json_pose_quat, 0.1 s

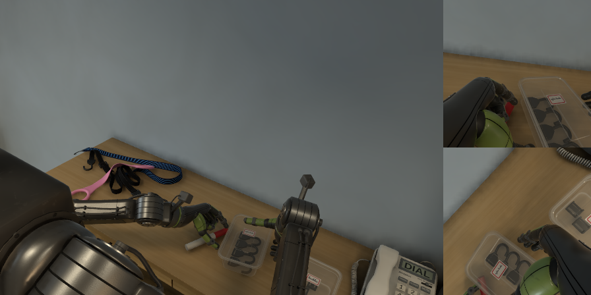R 531 -236 882, 15 81 -57, 41 -58 -71, 96, tips 15 -12 123, 21 106 124, 4 106 125, -13 107 122, -28 104 102. L 511 -123 827, 17 -72 -67, -97 -23 0, 44, tips 15 -6 124, 15 -87 126, 7 -43 74, -10 -41 66, -21 -39 59. Camera -91 -451 1535, 74 42 -53, 53 -85 6
{"right": {"position": [0.531, -0.236, 0.882], "rotation": [0.435, -0.872, -0.151, -0.163], "gripper": 0.096, "thumb": [0.015, -0.012, 0.123], "index": [0.021, 0.106, 0.124], "middle": [0.004, 0.106, 0.125], "ring": [-0.013, 0.107, 0.122], "little": [-0.028, 0.104, 0.102]}, "left": {"position": [0.511, -0.123, 0.827], "rotation": [0.252, 0.717, -0.568, 0.316], "gripper": 0.044, "thumb": [0.015, -0.006, 0.124], "index": [0.015, -0.087, 0.126], "middle": [0.007, -0.043, 0.074], "ring": [-0.010, -0.041, 0.066], "little": [-0.021, -0.039, 0.059]}}

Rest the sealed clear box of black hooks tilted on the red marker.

{"right": {"position": [0.531, -0.232, 0.873], "rotation": [0.434, -0.873, -0.151, -0.163]}, "left": {"position": [0.513, -0.131, 0.826], "rotation": [0.251, 0.717, -0.568, 0.317], "index": [0.015, -0.088, 0.125], "ring": [-0.010, -0.040, 0.066], "little": [-0.021, -0.040, 0.059]}}
